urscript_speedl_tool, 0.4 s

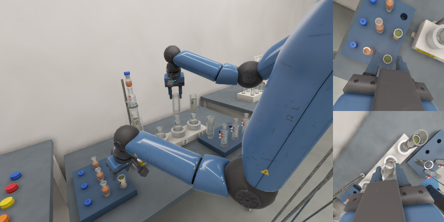R 25 256 811, 1 94 34, 100 0 -5, 40. L -219 432 474, -37 86 35, 68 0 73, 48. Camera 533, -4 39 92, 100 9 0

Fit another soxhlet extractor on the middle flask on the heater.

speedl(in_tool([-0.020, -0.001, 0.056, -0.02, 0.00, -0.01]), a=5) # right
rq_move(174) # right
speedl(in_tool([-0.025, 0.002, 0.044, 0.00, -0.03, 0.00]), a=5) # left
rq_move(125) # left
